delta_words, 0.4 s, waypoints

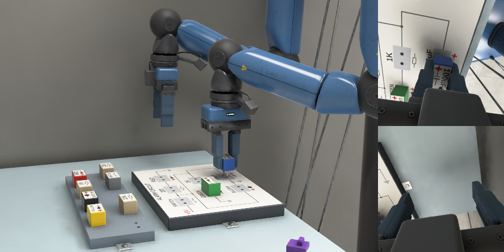R -64 278 1349, -4 100 -1, -22 0 97, 94. L 77 339 1174, 0 100 0, 95 0 31, 25. Camera 1197, 0 22 98, 100 0 0

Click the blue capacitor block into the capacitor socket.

R right 0 L left 1 down 18 close 25
